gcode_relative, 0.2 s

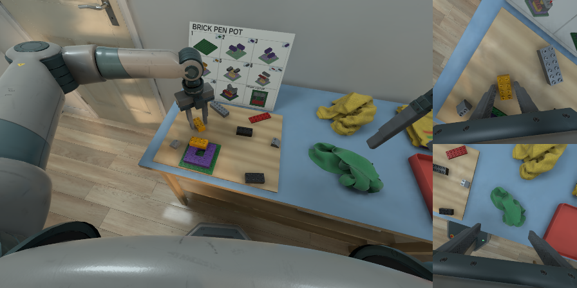R 369 -419 237, 0 0 -100, 0 -100 0, 128. L 574 110 28, 0 0 -100, 53 -85 0, 48. Camera 125 3 563, 55 4 -84, 7 -100 0

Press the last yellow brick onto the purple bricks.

T2 G91 G1 X0.7 Y0.2 Z0.2 A0.0 B0.0 C0.0 S8.4
